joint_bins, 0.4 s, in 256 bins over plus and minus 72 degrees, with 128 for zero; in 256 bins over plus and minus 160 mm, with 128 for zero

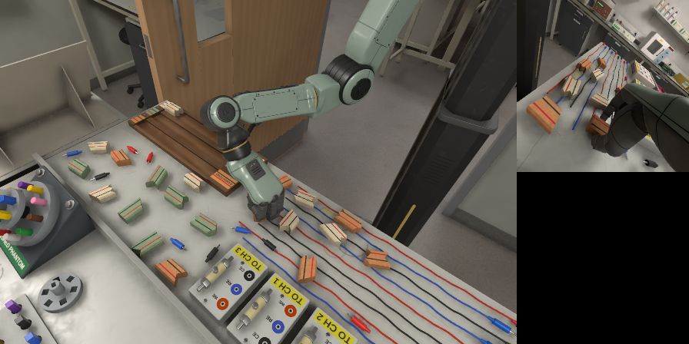R joints -57 16 80 37 -105 -100, 226 429 23, 0 0 -100, -96 28 0, 18, tips 20 30 149, 21 81 150, 8 53 89, -13 48 80. Torso joints 817. Base. Camera 26 851 637, 32 -62 -72, -87 -49 3

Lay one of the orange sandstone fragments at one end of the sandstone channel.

129 128 133 129 125 132 5 129 139 125 129 118 124 128 128 125 128 128 125 128 128 128 128
